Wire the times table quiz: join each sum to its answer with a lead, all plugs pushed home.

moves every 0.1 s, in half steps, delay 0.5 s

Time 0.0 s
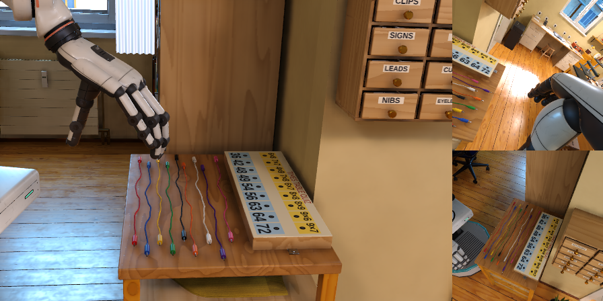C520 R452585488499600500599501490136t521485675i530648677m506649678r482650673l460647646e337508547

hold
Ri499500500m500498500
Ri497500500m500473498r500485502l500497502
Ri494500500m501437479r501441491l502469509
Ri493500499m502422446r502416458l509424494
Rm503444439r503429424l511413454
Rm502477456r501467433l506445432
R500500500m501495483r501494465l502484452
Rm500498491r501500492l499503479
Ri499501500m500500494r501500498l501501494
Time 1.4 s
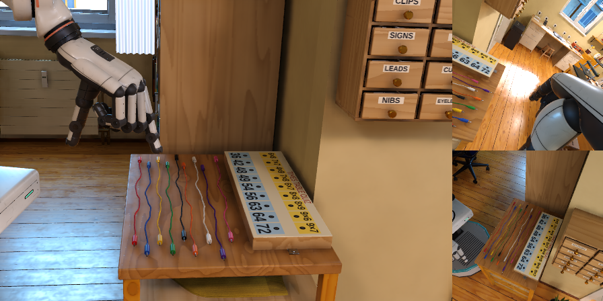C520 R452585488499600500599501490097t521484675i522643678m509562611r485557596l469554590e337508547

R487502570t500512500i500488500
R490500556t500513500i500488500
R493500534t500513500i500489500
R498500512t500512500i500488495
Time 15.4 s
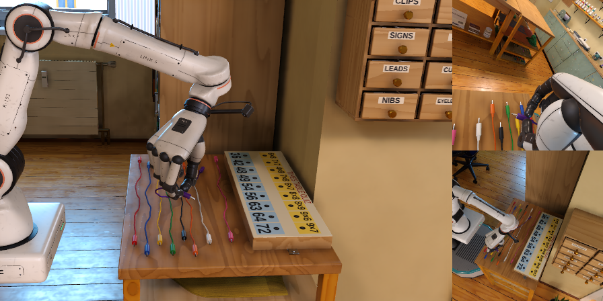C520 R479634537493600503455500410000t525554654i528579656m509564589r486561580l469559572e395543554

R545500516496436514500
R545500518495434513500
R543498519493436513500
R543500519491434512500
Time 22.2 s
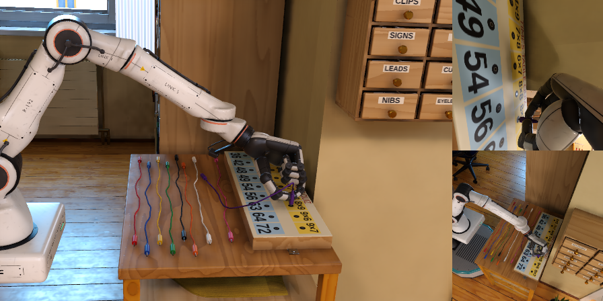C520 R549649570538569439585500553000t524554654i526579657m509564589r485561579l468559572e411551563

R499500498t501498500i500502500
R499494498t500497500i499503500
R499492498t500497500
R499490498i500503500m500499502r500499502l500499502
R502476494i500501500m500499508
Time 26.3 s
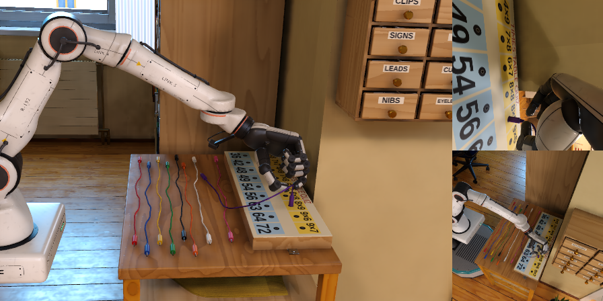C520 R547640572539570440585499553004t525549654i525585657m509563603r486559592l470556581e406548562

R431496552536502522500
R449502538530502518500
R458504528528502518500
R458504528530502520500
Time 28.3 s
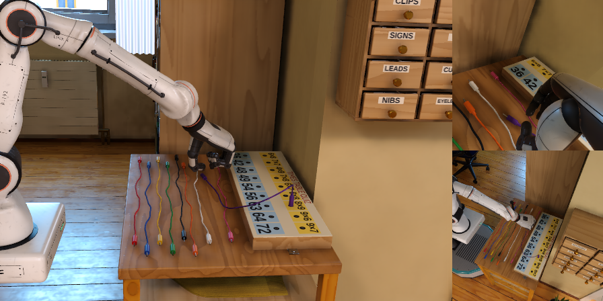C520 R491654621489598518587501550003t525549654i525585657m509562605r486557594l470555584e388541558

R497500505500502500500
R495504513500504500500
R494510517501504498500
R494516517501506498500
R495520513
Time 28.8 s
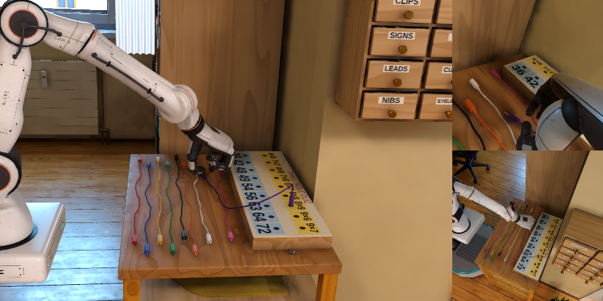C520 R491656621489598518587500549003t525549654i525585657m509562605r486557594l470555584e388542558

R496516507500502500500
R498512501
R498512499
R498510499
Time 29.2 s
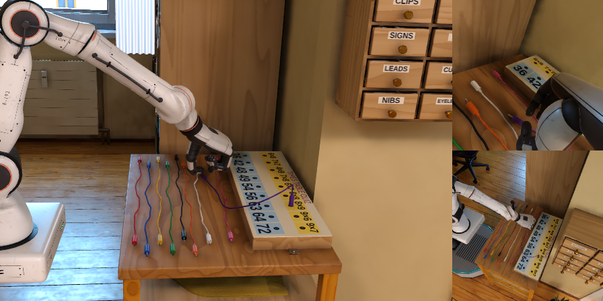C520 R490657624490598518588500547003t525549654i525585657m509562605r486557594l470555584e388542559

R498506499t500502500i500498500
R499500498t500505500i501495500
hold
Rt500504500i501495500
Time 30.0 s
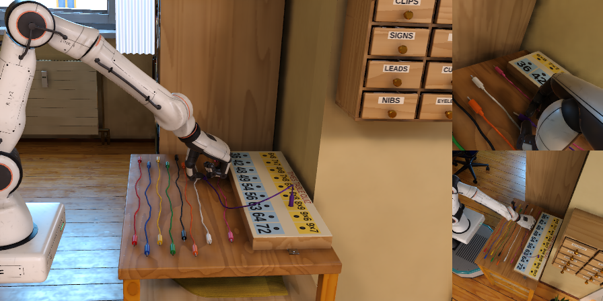C520 R490663626490598518589500545000t525552654i526582657m509562605r486557594l470555584e391542560

R499500498m500500496r500500496l501501497
Rt501505498i501496498m500500496r500501496l501501497
Ri501495498m500500496r500501496l501501497
R500502500t501506498m500500496l500500497
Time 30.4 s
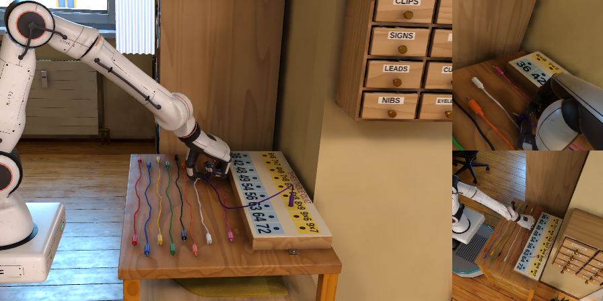C520 R490662626490598518589500545000t525552654i526579657m509562605r486557593l470556584e391542560

R500500500t501506497i501494497m500500496r500501497l500500498
hold
Rt501508497i501493497m500501497r499501497l500501498
hold
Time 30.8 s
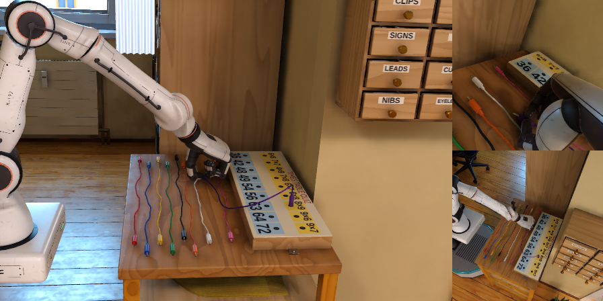C520 R490663626491598518589500545000t525553654i526579656m509562599r486558588l470557579e391542560

Rt501509496i502492496m500501497r499501497l500501498
hold
Rt501510495i502491495m500500497r500502497l501501498
R499498498i501490495
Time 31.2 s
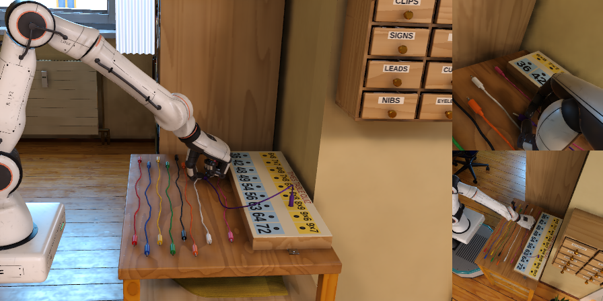C520 R490663626490598518589500545000t525553654i526578656m509562595r486559585l469557577e391542560

R499482498t501511495
R498462499i501489494
R498434499499500498500t502512494
R498416499495500497500m500501500l500500499
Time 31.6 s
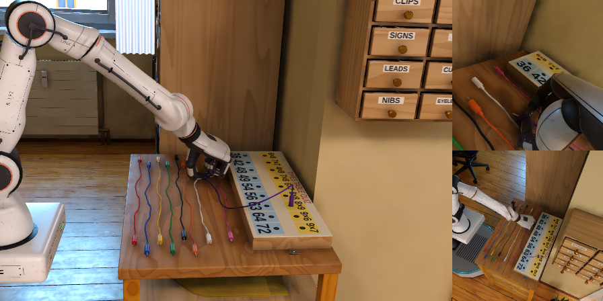C520 R490663626490598518589500545000t525553654i527578657m509563591r485560582l469559574e391542560

R498398499493500496500t502513493i503488493m500501499
R498394499488500497500r500501499
R502392492487500495500
R509396482483502494500
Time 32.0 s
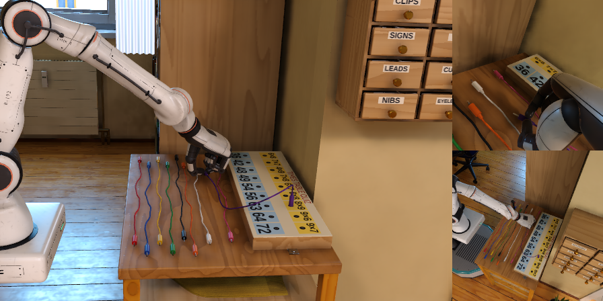C520 R489658626491598518589500545000t524553654i526578657m509563590r486561581l469559573e389542559

R519420457479502493500
R532442434478500490500
R540472417476500490500
R543490412470502488500
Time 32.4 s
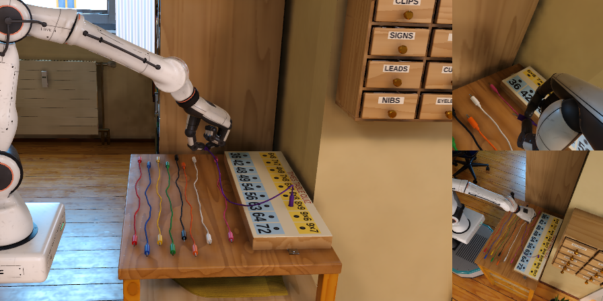C520 R490636626495599512589499545000t525553654i528578657m509564589r486561580l469559573e380540556

R541500414469502486500
R543500412467502485500
R542502412465502485500
R541502414465502485500
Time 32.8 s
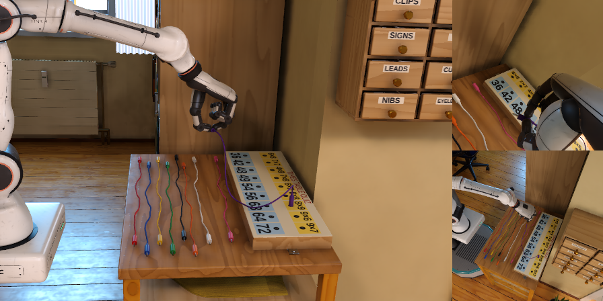C520 R497621612503600496590499544000t525554654i528578657m509564589r486561580l469559572e375539553

R541502414467502485500
R543502412467502485500
R544504408469502486500
R544502410472502487500
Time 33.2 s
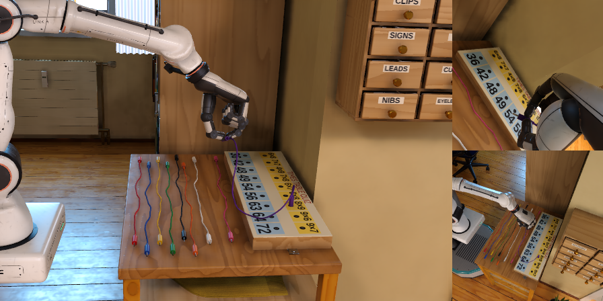C520 R506621594511596476591500542000t525554654i528579657m509564589r486561580l469559572e376539554

R545502406474500489500
R545504406478500490500
R544502404482500491500
R543502406484500492500
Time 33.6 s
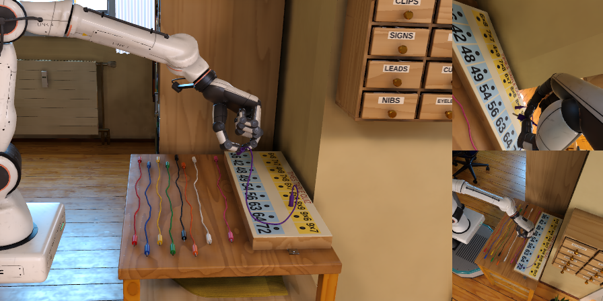C520 R517621572521585452591500541000t525554654i528579657m509564589r486561580l469559572e380540554

R544512408487500493500
R543526414489500495500
R536554435
R526578457497500497500
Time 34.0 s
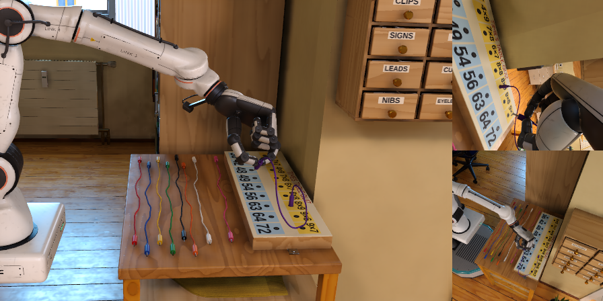C520 R526621554526576441592500540000t525554654i528579657m509564589r486561580l469559572e383540554

R517590475
R509588488
R503568497
R500546500
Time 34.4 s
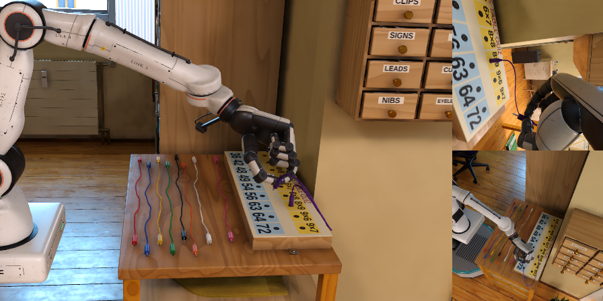C520 R536625535528570435592501539000t525554654i528579657m509564589r486561580l469559572e391542552

R498524501
Rt502510496i500491495m500500499r500500499
Rt503510495i500490494
Rt504512495i501488494
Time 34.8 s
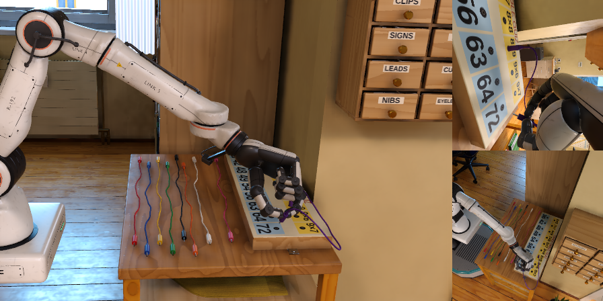C520 R540644530528570434592500539000t525554654i528579657m509564589r486561580l469559572e401546551

Rt504513494i502487493
hold
hold
hold
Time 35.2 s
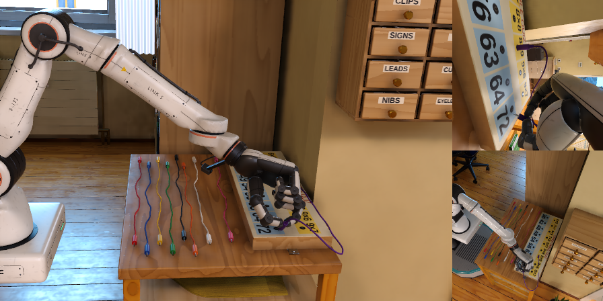C520 R540648530529570434592500540000t524554654i527579657m509564589r486561580l469559572e404547551

hold
hold
hold
R498498499
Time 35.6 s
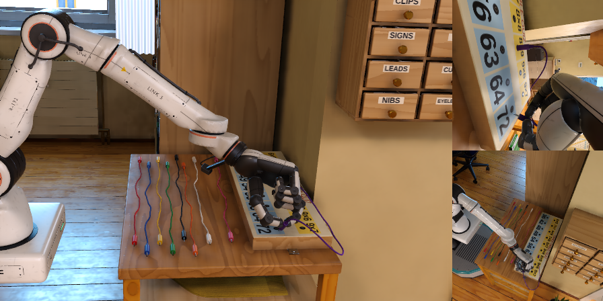C520 R540648530529570434592500540000t524553654i526579657m509564588r486561579l469559572e404547551

R498494501
R494496509
R492498514t503510496i502491495
R493500513t502508496i501493496
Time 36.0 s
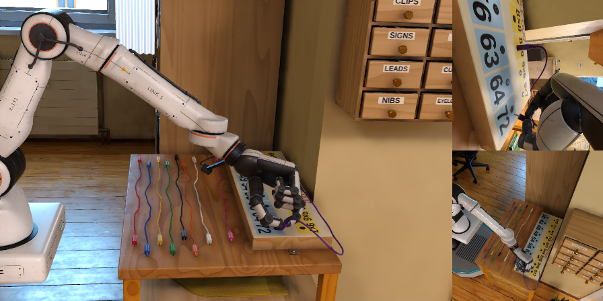C520 R540648530529570434592500540000t524553654i526579657m509564588r486561579l469559572e404547551

R494504509t503509495i502491495
R495508505t502506497i501495497
R495510505t502507497i501493497
R495504505t502506497i501495497
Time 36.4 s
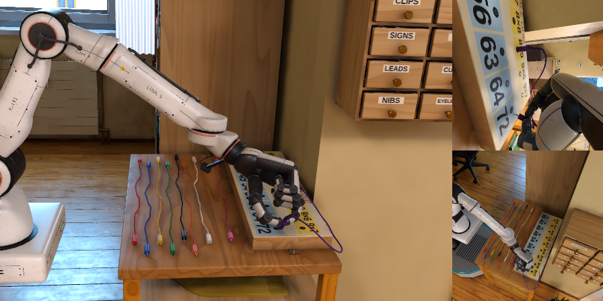C520 R539647531529570434592500540000t525553654i526578657m509564588r486561579l469559572e403546552

R492500508t501507497i501493497
R491496512t501508496i501493496
R490498516t501510495i502491495
R492500516
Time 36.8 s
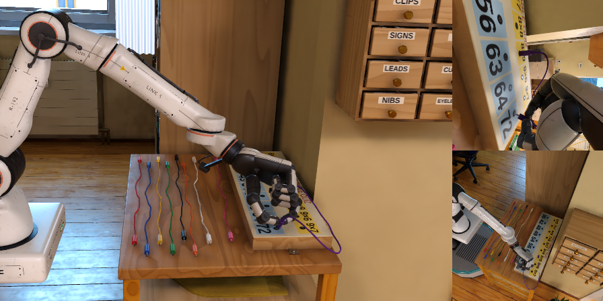C520 R539648533529570434592500540000t526553654i526579657m509564588r486561579l469559572e403546552

R492502516t502512494i502489494
R492504508t502513493i502488493m500500501
R494506498i502487492
R497506495
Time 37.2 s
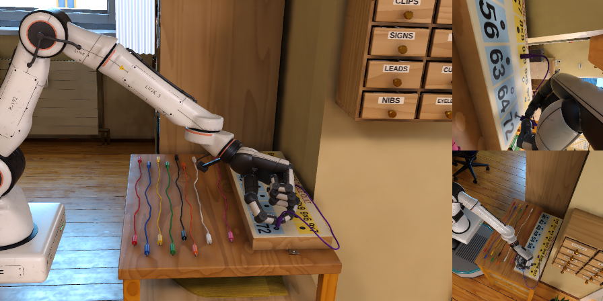C520 R537648536529570434592500540000t526553655i526579657m509564588r486561579l469559572e402546553

R497508497
R496506499
hold
hold
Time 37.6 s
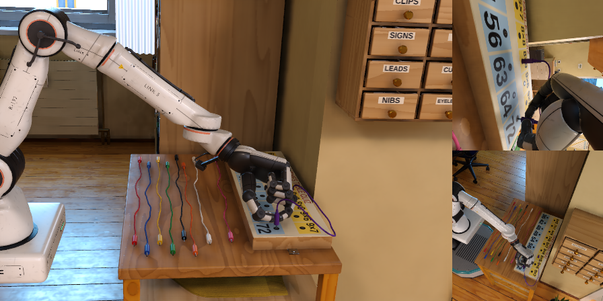C520 R536648538529569434592500540000t525553654i526579657m509564589r486561579l469559572e402546554

hold
hold
hold
hold
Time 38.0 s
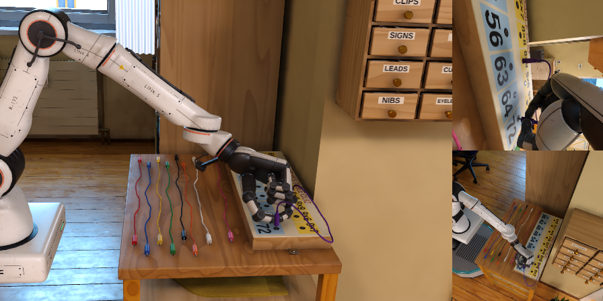C520 R536649538529569434592500540000t525553654i526579657m509564589r486561579l469559572e402546554

hold
hold
R496506501t502515493i503486492
R495506503t502516492i503485491
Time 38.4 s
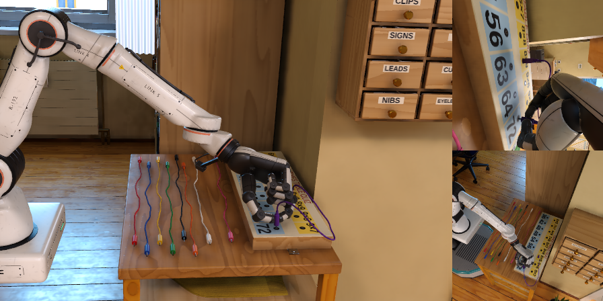C520 R536649538529569434592500540000t525553654i526579657m509564589r486561579l469559572e402546554

R496506499i503484491
R500506494
R499508496
R496508499
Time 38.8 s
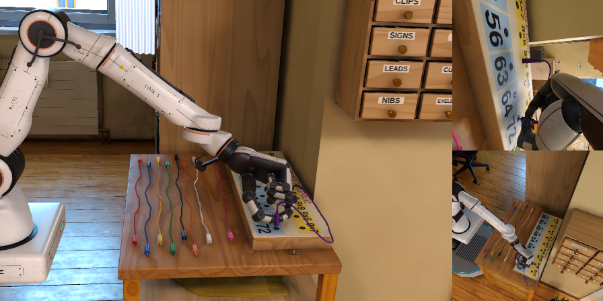C520 R536649538529569434592500540000t525553654i526579657m509564589r486561579l469559572e402546554

hold
hold
R497508497t502512494i502488493
Rt501504498i501496498
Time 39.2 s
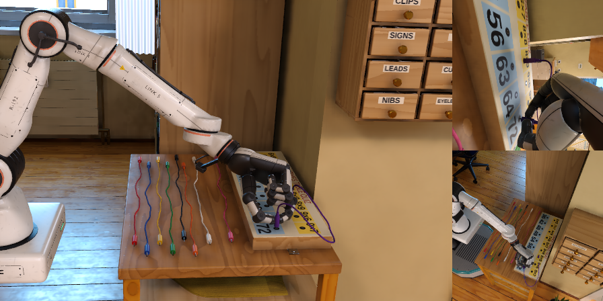C520 R536650538529569434592500540000t525554655i526579657m509564589r486561579l469559572e402546554

Rt500499500i500501500
Rt500498500i500501500
R499500498t501497500i500502500
Rt500497500i499502500
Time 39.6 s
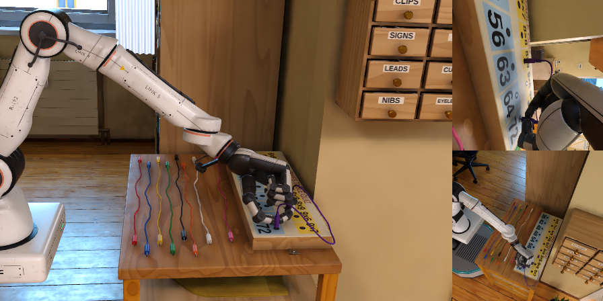C520 R536650538529569434592499540000t524554654i526579657m509564589r486561579l469559572e403546554

R498494499i499503500
R498490499i500502500
R501470496m500499502r500499501l500499501
R504454491t500503500i500496499m499498516r500496514l501496512
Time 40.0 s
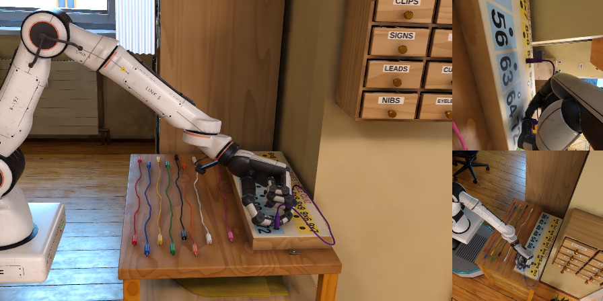C520 R536651538529570434592500540000t524552654i526581657m509564589r486561579l469559572e403546554

R504462493t500505500i501494499r500496514
hold
Rt500504500i501495500
R498500499i500495500
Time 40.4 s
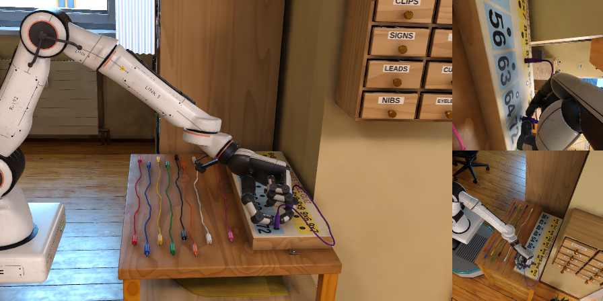C520 R536650538529569434592500540002t524550654i525584657m509564589r486561579l469559572e402546554

R498502499t500498500i499500500
R496504499t501504498i501495497m500500499r500500499l501500499
R496514499t502510495i502490494m500500496r500500496l501501497
R497520497t502512495i502488494m500500495l501501496
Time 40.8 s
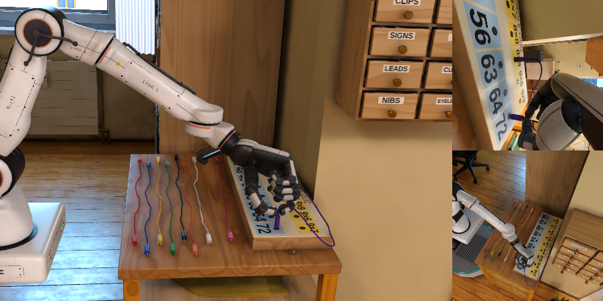C520 R537644537529570434592500540000t524555654i526579656m509562605r486557593l469555584e400545553

R495526495m500500495r500500496l501501496
R494528492t504511496i503487493m500500496r500500496l501501496
R495524495i503486492m500500496r500500496
R495522495t504511496m500500496r500501496l500501497
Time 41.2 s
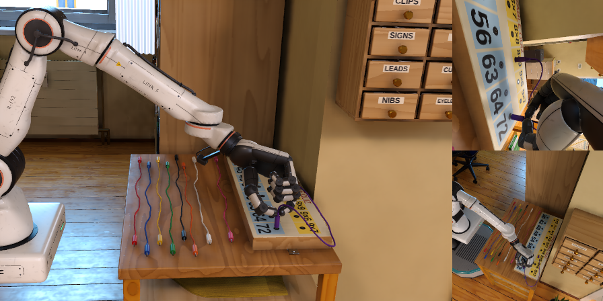C520 R537644537529569434592500540000t524554654i526578657m509562604r486557593l470555584e400545553

R495524497i502485492m500500496r500501496l500501497
R493524496m500500496r500501496l500501497
R493524494t505511496m500500496r499501496l500501497
R494522492
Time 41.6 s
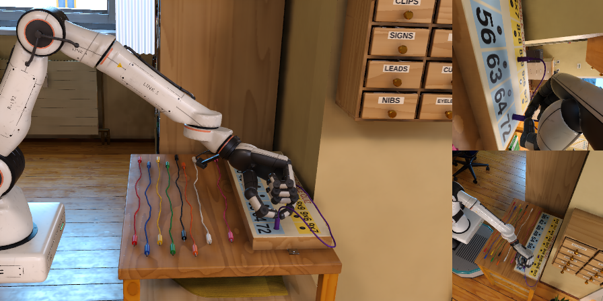C520 R537646537529569434592499540000t522557652i526579658m509562598r486557587l470557578e401545553

R497514497m500501497r499502498l500501498
R500506500
R500506500
R498506499i503485491m500501499r500502499
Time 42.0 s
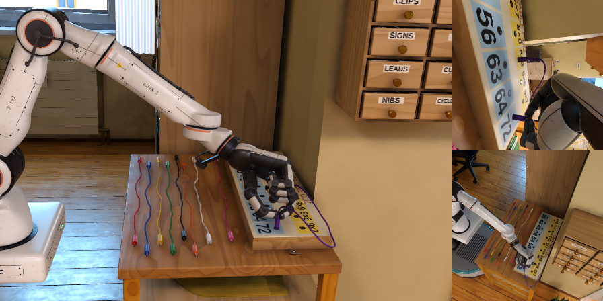C520 R537646537530569434592498540000t521557652i526579658m509562593r486558583l470558575e401545553

hold
hold
R497504497500500500500t505510496i503487492m500500501r500500501l500500501
R497502497t504503499i502495495m500501505r500497504l501498505
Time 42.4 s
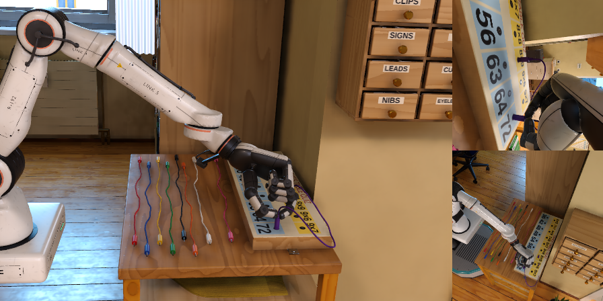C520 R537646537529570434592499540000t521557653i526578658m509563589r486560580l469559572e401546553

Rt503495501i500503498m500500509r500499507l501497510
R496498501t502492502i499506499m500500511r500498508l501498507
R491488510t502491503i498506500m500499506
R488470522501502498500i499504500m500500503r500500503l500500502
R488446532502510499500t500499501i500501500m500500503r500500503l500500502
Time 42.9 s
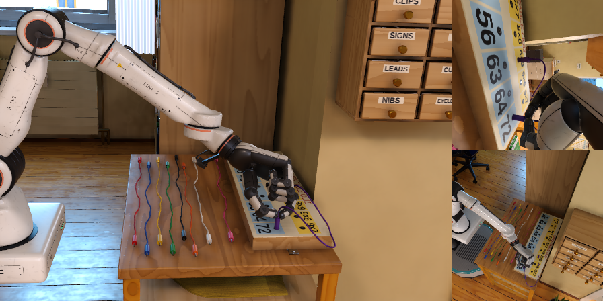C520 R537646537529570434592499540000t522557653i526579658m509564589r486561580l469559573e401545553

R487436536506518502500t500501500r500500503l500500502
R491442529509526504500r500500503l501500502
R496458515511534505500i500499500m500499502r500499502
R499466510512536503500r500499502l501499501
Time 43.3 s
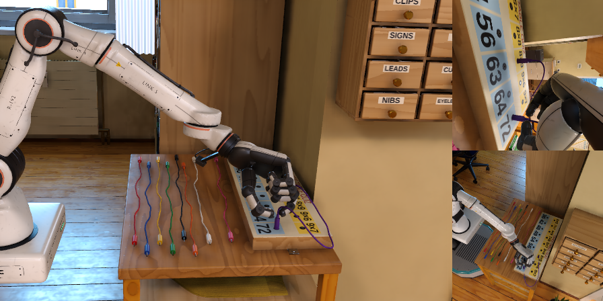C520 R536645538529570434592499539004t524549655i525585657m509563600r486558589l469556581e400545553

R497466510512538503500m500499502
R492464506514552502500
R485468502521568499500
R478482498522576495500
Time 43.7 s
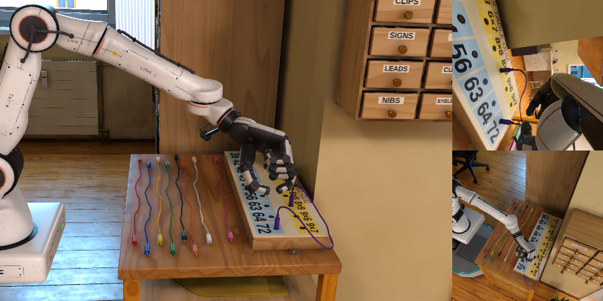C520 R533633545518573434597498525004t524549655i525585657m509563603r486558592l469556584e396544555

R475494493520576493500
R474502489519576490500
R474506487518576488500
R475510485516578486500
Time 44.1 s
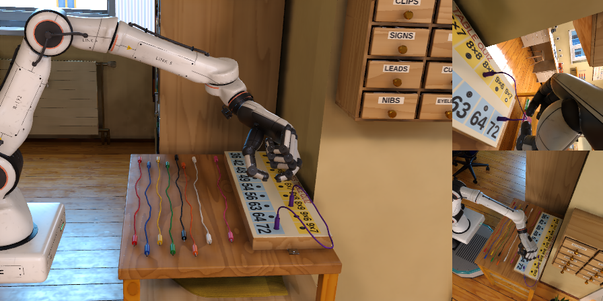C520 R531626547495581441599498489003t524549655i525585657m509562605r486557594l470555584e402546558

R475510485512576485500
R474510487511576482500
R474510489507574481500
R470512488505576481500
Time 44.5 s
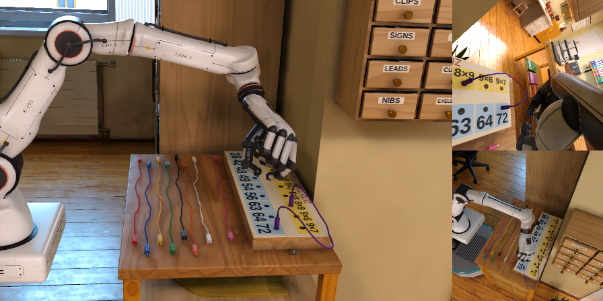C520 R525625547474590466577498437003t524549655i525585657m509562605r486557594l470555584e412552561

R470512488501576480500
R468512490497576481500
R469514494495574480500
R467514493492574481500
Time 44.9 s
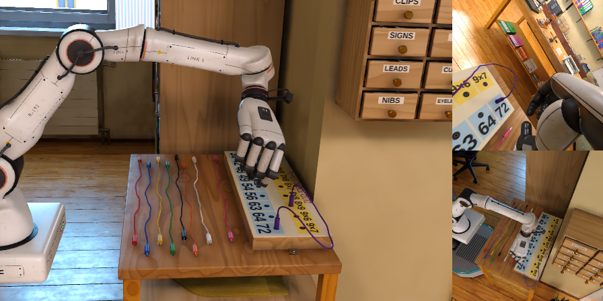C520 R519628546476597491530499405003t524549655i525585657m509562605r486557594l470555584e419556561

R462516494488576482500
R460518496486576484500
R456522495485576486500
R448534493482574489500
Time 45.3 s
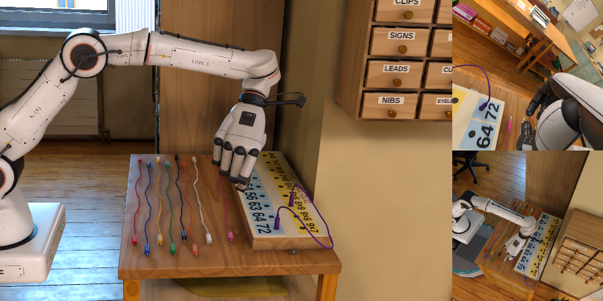C520 R514631545492600502474499403003t524549655i525585657m509562605r486557594l470555584e421558559

R444548494481568493500
R448564495488544497500
R456574493496518499500
R470568494500506500500
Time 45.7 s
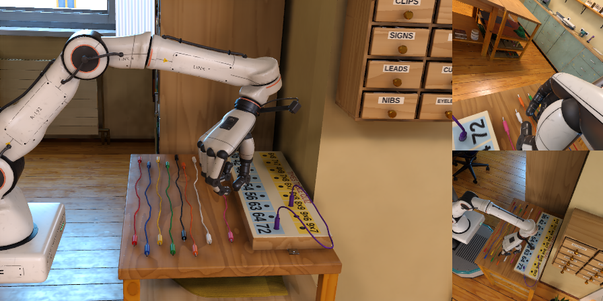C520 R507634544507600493426500433003t524549655i525585657m509562605r486557594l470555584e422559558

R485548496
R492524498
hold
hold
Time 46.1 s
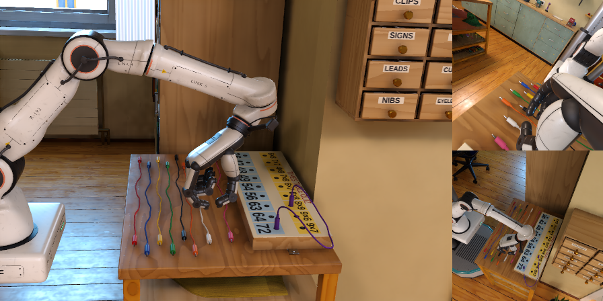C520 R496646542507598480405500468003t524549655i525585657m509562605r486557594l470555584e423559557

hold
R499500498
R500500494500496500500
R501500490500490500500
